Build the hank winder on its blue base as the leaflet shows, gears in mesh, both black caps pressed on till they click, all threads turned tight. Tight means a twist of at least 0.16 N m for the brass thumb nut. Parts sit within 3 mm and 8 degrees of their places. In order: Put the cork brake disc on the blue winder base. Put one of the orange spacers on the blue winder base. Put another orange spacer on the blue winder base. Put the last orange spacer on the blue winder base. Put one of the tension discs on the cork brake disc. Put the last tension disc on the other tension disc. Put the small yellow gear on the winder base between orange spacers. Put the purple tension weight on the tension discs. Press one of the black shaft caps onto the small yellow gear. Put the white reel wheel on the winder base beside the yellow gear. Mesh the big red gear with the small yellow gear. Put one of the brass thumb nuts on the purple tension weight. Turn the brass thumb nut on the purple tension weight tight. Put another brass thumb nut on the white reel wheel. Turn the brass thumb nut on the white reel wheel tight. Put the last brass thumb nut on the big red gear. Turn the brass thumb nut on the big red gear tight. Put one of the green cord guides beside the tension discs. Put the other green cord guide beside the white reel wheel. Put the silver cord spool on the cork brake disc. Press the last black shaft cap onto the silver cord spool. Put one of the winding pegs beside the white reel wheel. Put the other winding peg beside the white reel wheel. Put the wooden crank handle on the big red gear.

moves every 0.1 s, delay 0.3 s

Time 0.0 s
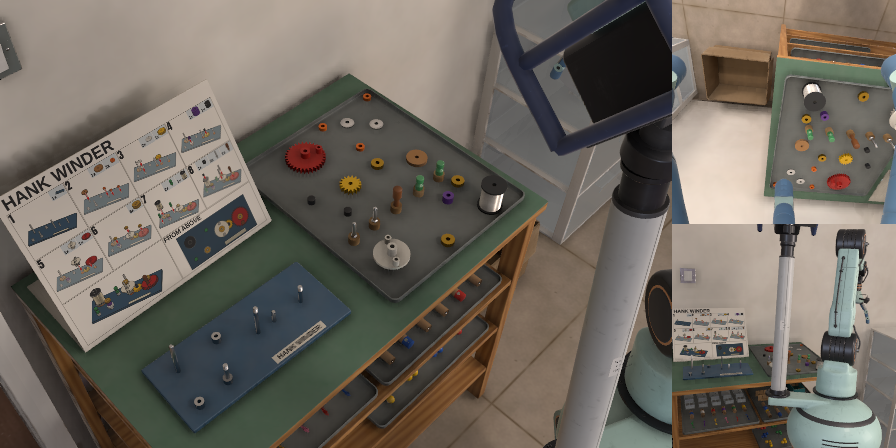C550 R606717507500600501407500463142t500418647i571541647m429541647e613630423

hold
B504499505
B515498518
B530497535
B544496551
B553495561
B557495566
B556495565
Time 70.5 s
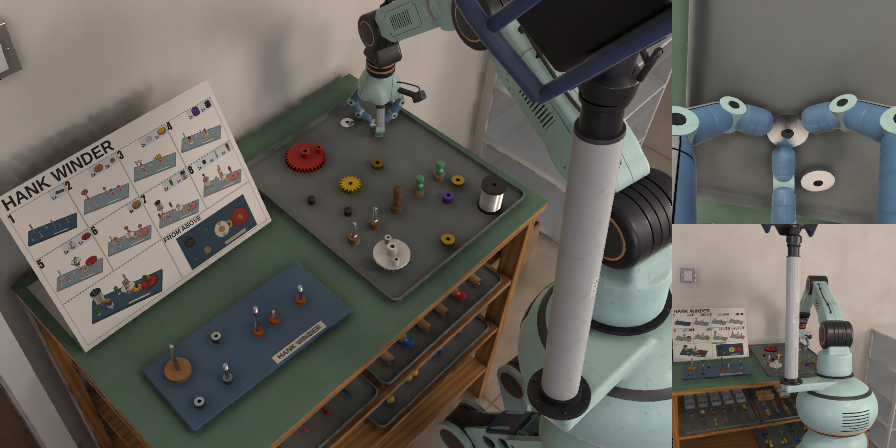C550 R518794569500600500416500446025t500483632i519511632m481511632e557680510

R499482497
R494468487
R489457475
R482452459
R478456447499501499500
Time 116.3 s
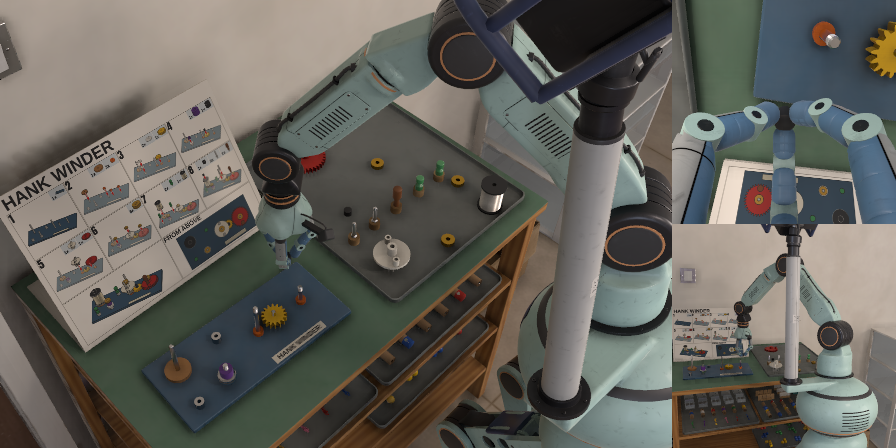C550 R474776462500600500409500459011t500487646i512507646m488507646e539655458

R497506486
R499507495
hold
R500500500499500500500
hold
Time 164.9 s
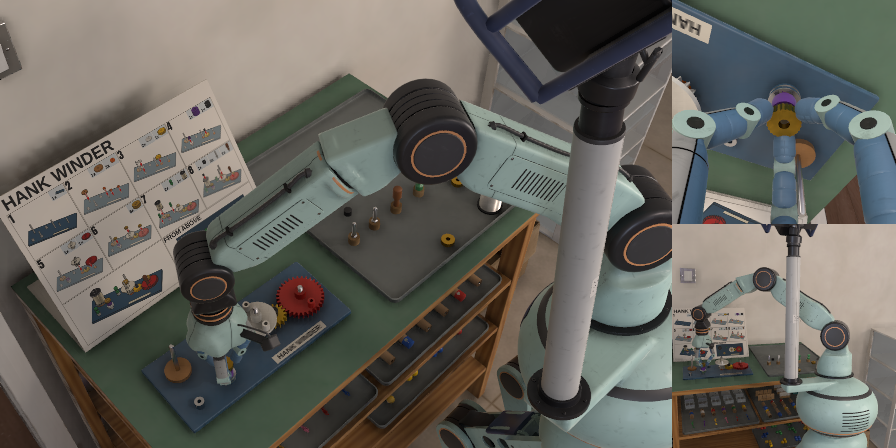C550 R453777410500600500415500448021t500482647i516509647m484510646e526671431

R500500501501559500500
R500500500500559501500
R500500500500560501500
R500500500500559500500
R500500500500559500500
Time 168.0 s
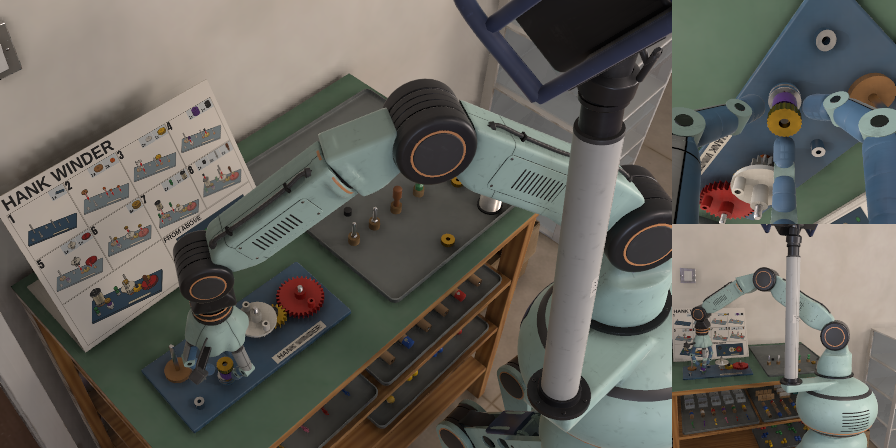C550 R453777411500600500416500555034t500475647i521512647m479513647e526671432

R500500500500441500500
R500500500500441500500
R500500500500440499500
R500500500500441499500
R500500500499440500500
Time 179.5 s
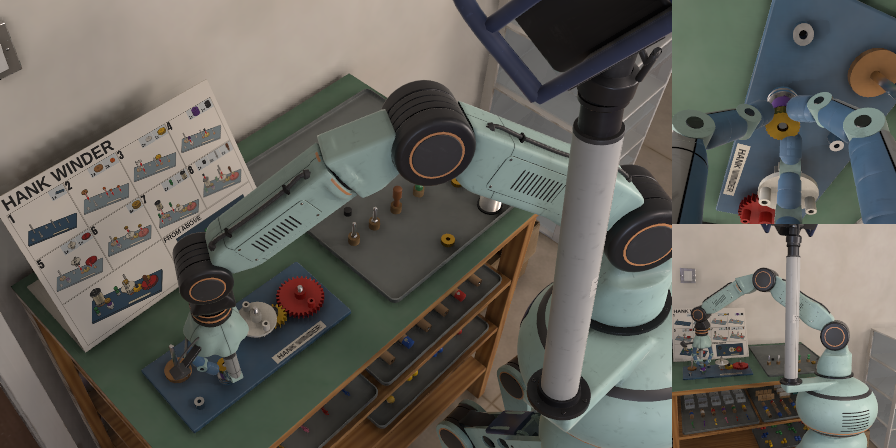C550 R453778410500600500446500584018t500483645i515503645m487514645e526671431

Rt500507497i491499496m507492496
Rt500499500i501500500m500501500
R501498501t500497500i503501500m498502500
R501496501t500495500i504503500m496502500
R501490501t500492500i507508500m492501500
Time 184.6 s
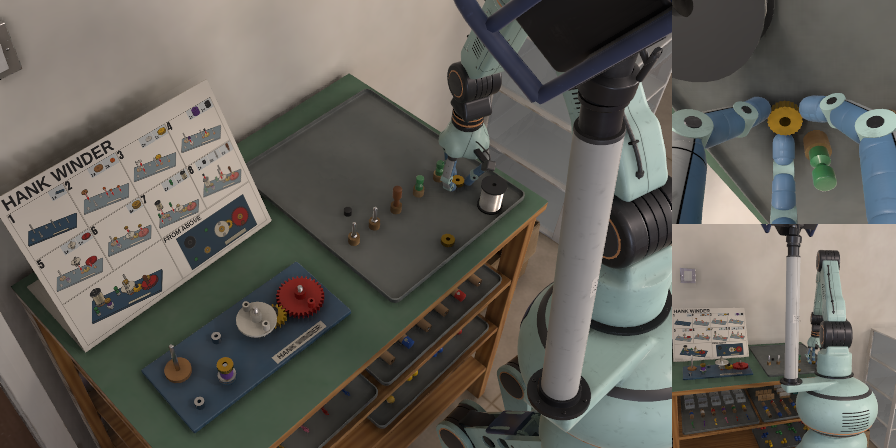C550 R557789526500600500401500511025t500481647i519511647m483510647e574648492

Rt500511496i490494495m509494495
Ri489494495
R500499500
R500491500i490493495m509494495
R499481499
R495468495500495500500t500508496
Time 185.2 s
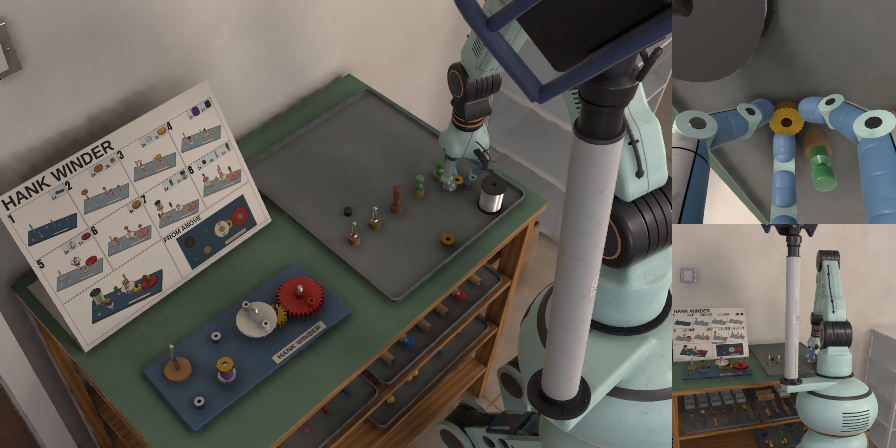C550 R557789526500600500401500511021t500483647i518511646m485509647e574648492

R488458489500489500500
R477456478500478500500
R467462468500469500500t500510495i488492494m511494494
R459475461500462500500t500511495i487491493m512493493
R456489458499458500500t500512495i486491493m513492493
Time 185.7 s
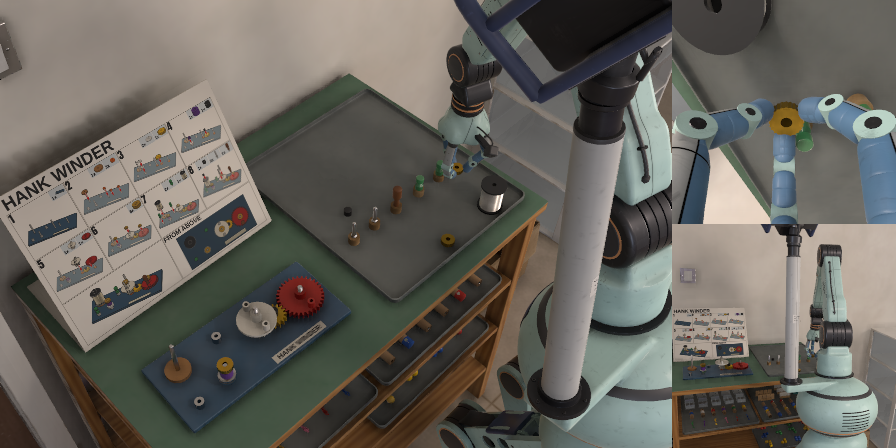C550 R555776524500600500400500503021t500483647i518510646m485509646e578641482

R455497457499457500500t500511495
R454500457499457500500m512492493
R455501457499458500500
R455501457498458501500
R455501457498458501500
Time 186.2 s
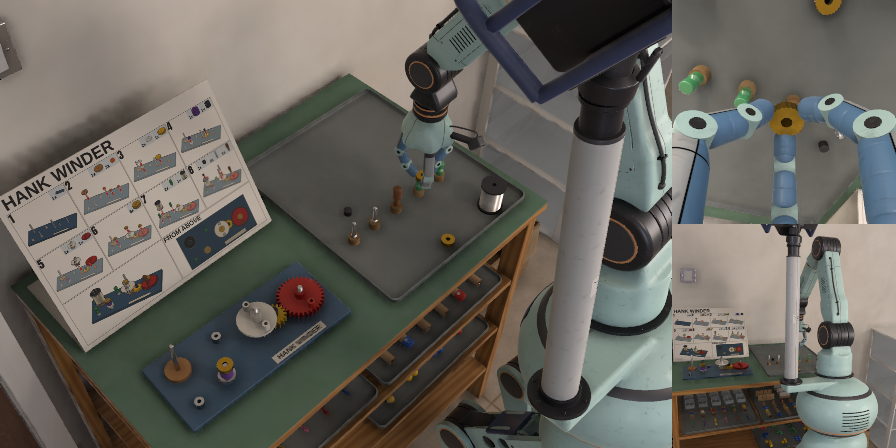C550 R534765503500600501421501438021t500483647i518510646m486509646e577635467

R454501457499457501500
R454501457499457500500
R454501457499457500500
R454501456499457501500
R454501456499457501500
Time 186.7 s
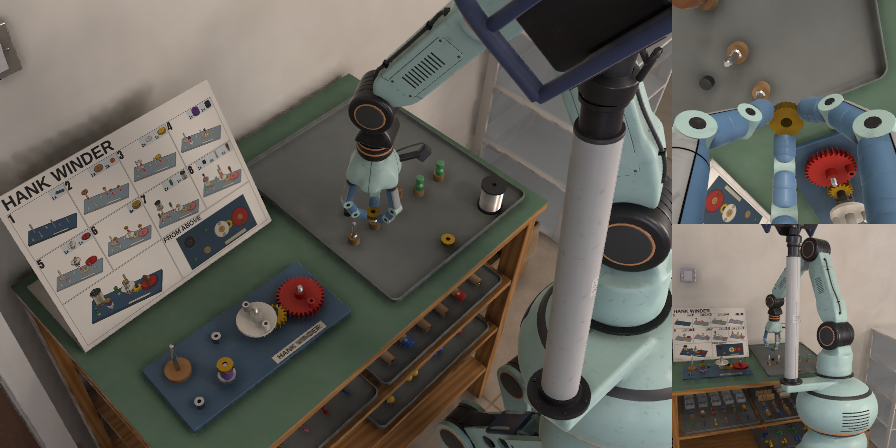C550 R510765479500600501488501401020t500483647i518510646m485509646e566638462

R454501457499458501500
R455502457499458500500
R455502456499458500500
R456501458499459500500
R464501466499466501500
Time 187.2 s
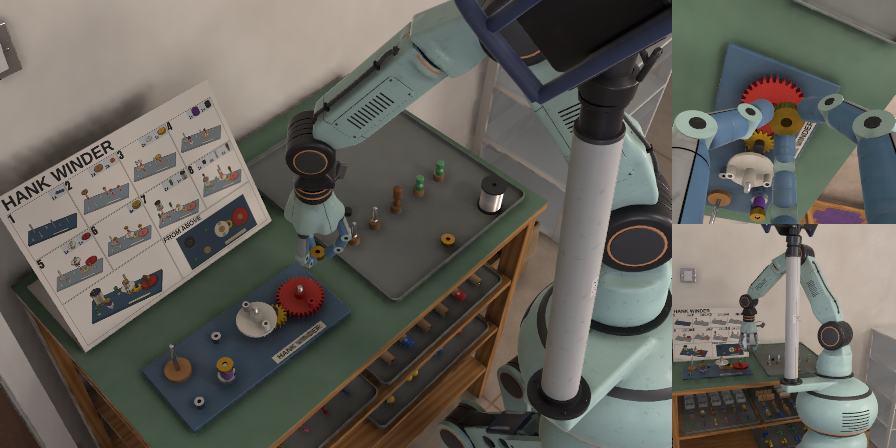C550 R486764456500600501562501422021t500483647i518510646m485509646e551645454

R473502474499475501500
R484505485499485501500
R493507494t500510496i488493494m510493495
R498505499t500509496i489493495m509494495
Rt500508497i490494496m508495496
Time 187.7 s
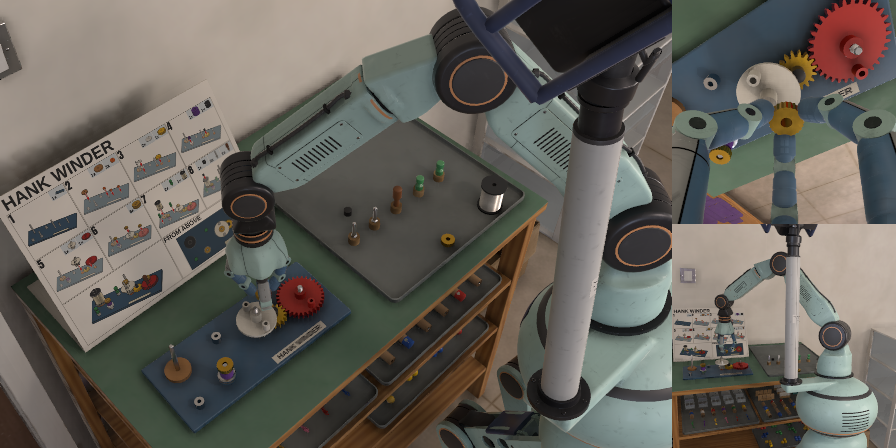C550 R467765437501600501596500474021t500483647i518510646m485509646e538655445

R500501500500500500500
R500500500i490494495
hold
R500501500
R499503500
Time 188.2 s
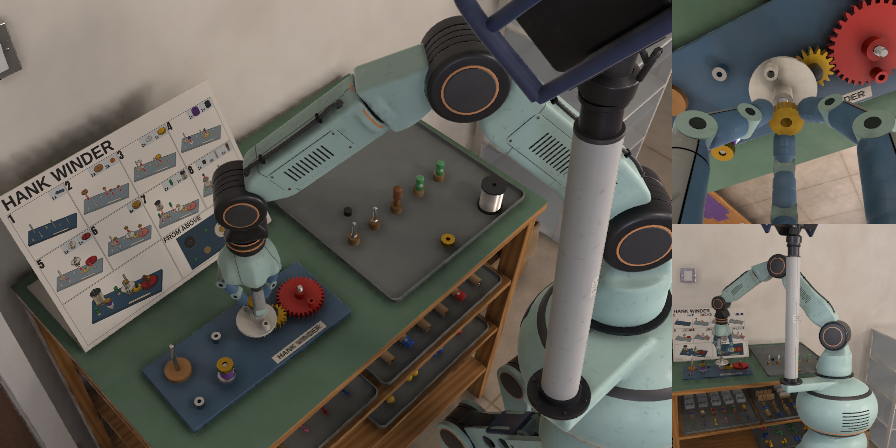C550 R464767434500600500598500483021t500483647i518510647m485509646e536657444

R498503500
R498503500
R500503500
R500503500
R500504500
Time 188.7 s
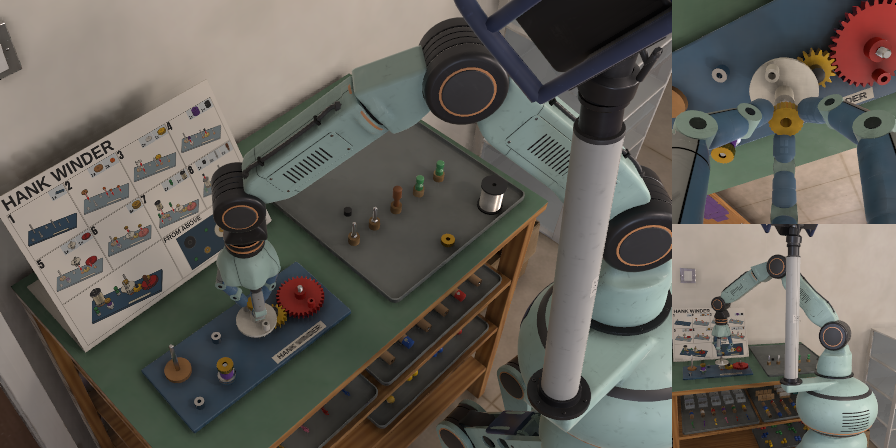C550 R464768434500600500599500483021t500483647i517510646m485509646e536657444

R500504500
R500504500
R500503500
R500502500
hold
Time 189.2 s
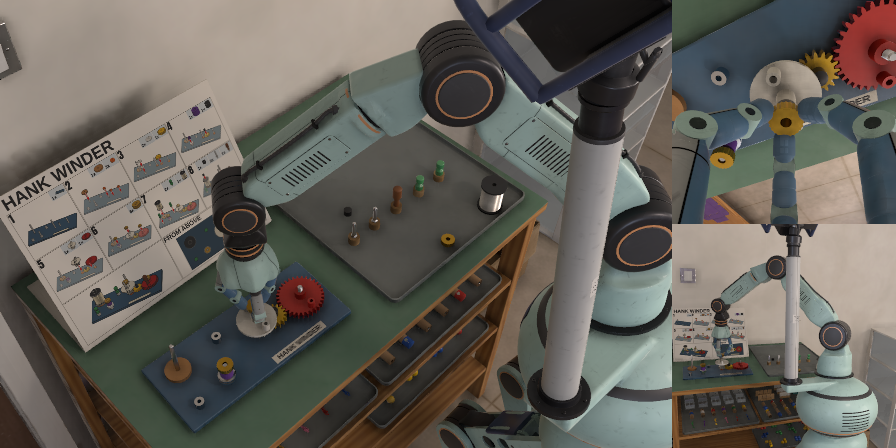C550 R463770434500600500598500483021t500483647i517510646m485509646e535658444

Rt501509496i490492495m510494495
R500500500t501510496i488491494m512493494
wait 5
R500500500500524500500t501508496i490493495m509494495
R500500500500549500500t501508496
R500501500500559500500t501509496
R500500500500558500500t501510495i488493494m510493494
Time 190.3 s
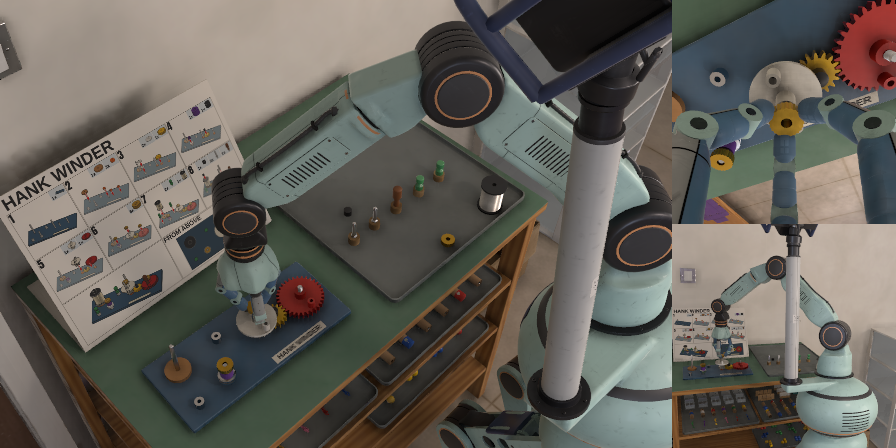C550 R463770434500600500598500483021t500483647i517510646m485509646e535658444

R500500500500559500500t501511495i486492494m511492494
R500500500500559500500t501512495i485492493m512492494
R501500499501560500500t501512495
R500500499501560500500t501512495i486493493
R500501499500559500500
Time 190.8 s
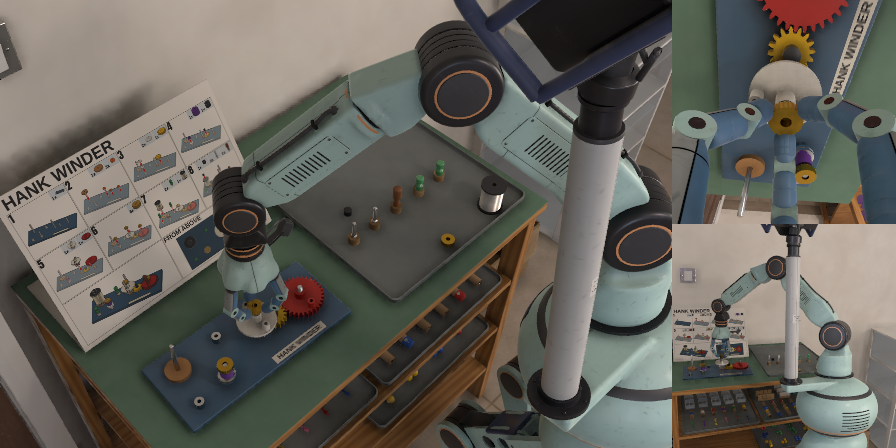C550 R463770434500600500528500404021t500482647i518509646m485509646e535658444

R500501499500559500500
R500500499500559500500
R500500498500559500500
R500501498500560500500
R499501498500559500500
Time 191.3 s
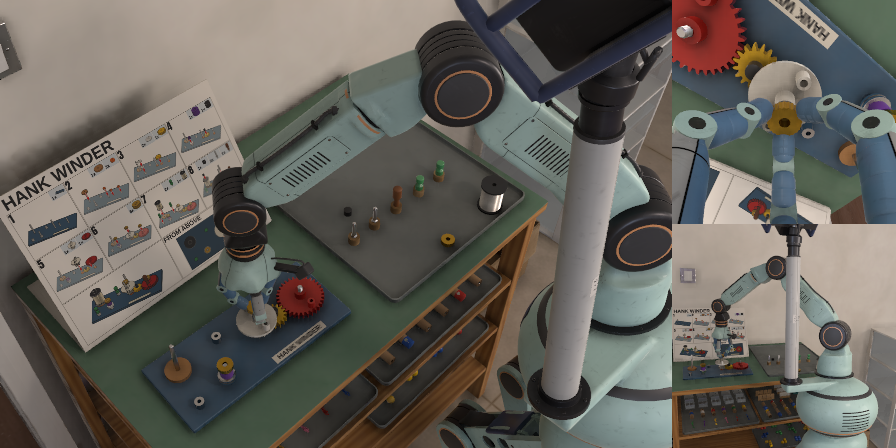C550 R464770434500600500427500432021t500482647i517509646m485508646e534658444

R499500499500560501500
R499500499501559501500
R499501499500558500500
R499501499500559500500t501513494i489492494m514493492
R499500499500560500500
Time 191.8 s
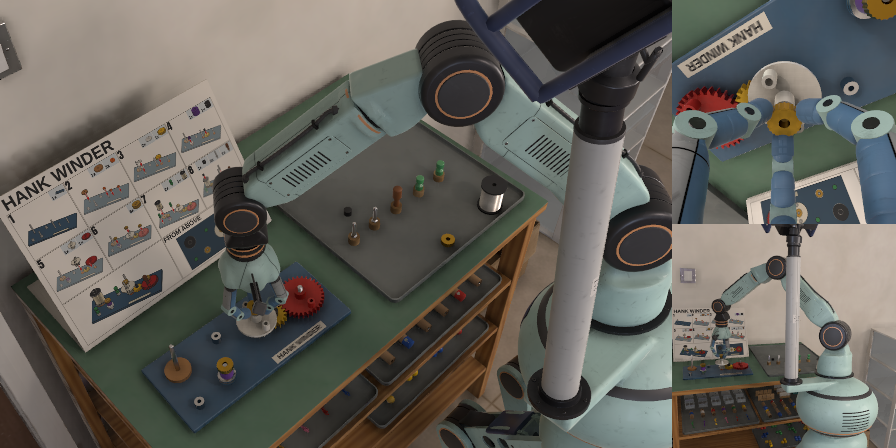C550 R464770434500600500406500535021t500482647i516510646m484508647e535658444

R499500499501559501500
R498500499501559501500
R498500500500560500500
R499501500500560500500
R499501500501559500500
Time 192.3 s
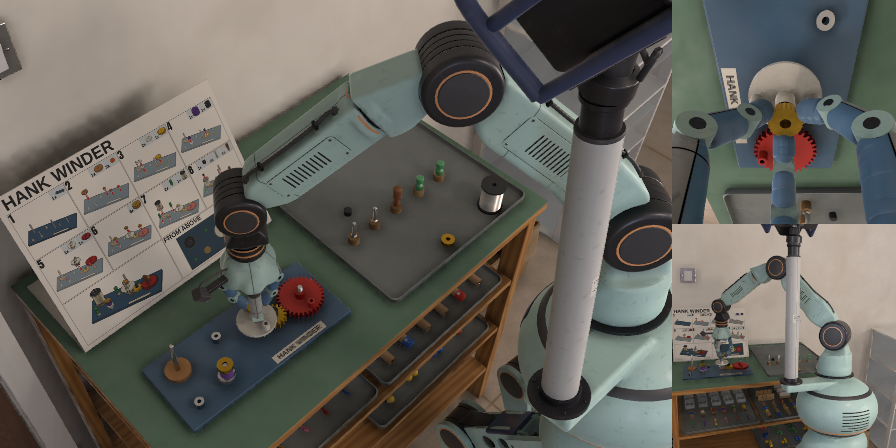C550 R464771434500600500488500599020t500483647i517510646m484509646e535658444

R499500500501558500500
R499500501501555501500
R499500501501535501500
R500500500500512500500
hold
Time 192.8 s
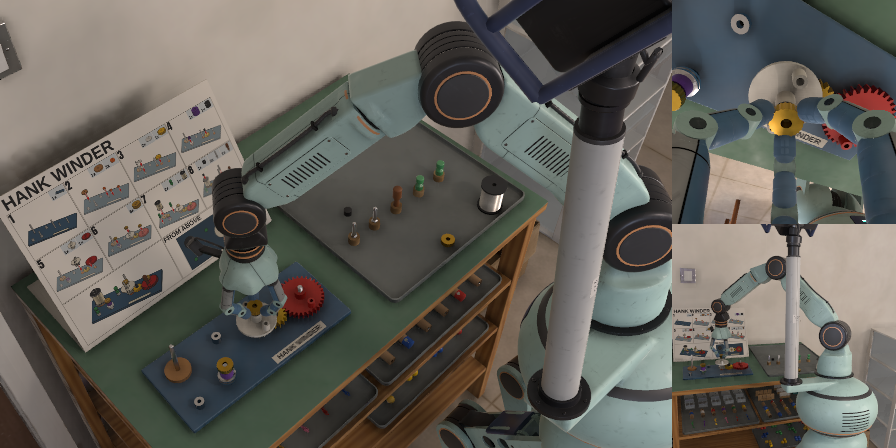C550 R464771434500600500583500555021t500483647i517510646m485509646e534659444

Rt501510496i489493495m511492495
Rt501506497i493496497m506495497
R500500501500498500500t500502499i498498499m502498499
R500501501500493500500t500499500i501500500m499501500
R500501500500473500500t500497500i503501500m498502500
R500501500500453500500t500495500i504502500m496503500
